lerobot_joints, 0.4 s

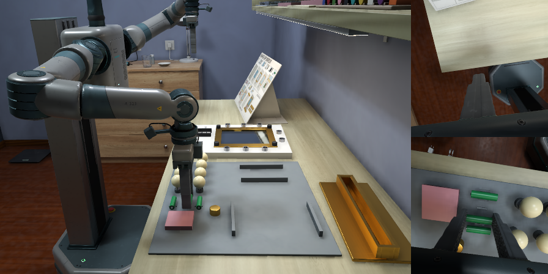R joints 55 87 -63 103 87 -82 15, 454 -608 29, 0 0 -100, -1 100 0, 48. L joints 120 67 -86 128 -61 106 -114, 403 338 302, 0 0 -100, 0 -100 0, 0. Torso joints 636. Base. Camera 557 -1406 512, -6 93 -36, 100 5 -3
{"right_j1.pos": 54.7, "right_j2.pos": 87.1, "right_j3.pos": -62.6, "right_j4.pos": 103.0, "right_j5.pos": 86.5, "right_j6.pos": -82.4, "right_j7.pos": 15.4, "right_grip.pos": 37, "left_j1.pos": 119.5, "left_j2.pos": 66.5, "left_j3.pos": -86.2, "left_j4.pos": 128.1, "left_j5.pos": -61.0, "left_j6.pos": 106.0, "left_j7.pos": -113.7, "left_grip.pos": 0, "t1.pos": 635.9, "forward.pos": 0.0, "left.pos": 0.0, "turn_left.pos": 0.0}

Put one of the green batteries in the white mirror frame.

{"right_j1.pos": 53.6, "right_j2.pos": 88.3, "right_j3.pos": -63.2, "right_j4.pos": 104.7, "right_j5.pos": 86.5, "right_j6.pos": -80.7, "right_j7.pos": 16.2, "right_grip.pos": 32, "left_j1.pos": 119.5, "left_j2.pos": 66.5, "left_j3.pos": -86.2, "left_j4.pos": 128.0, "left_j5.pos": -61.1, "left_j6.pos": 105.9, "left_j7.pos": -113.7, "left_grip.pos": 0, "t1.pos": 635.9, "forward.pos": 0.0, "left.pos": -0.1, "turn_left.pos": 0.0}
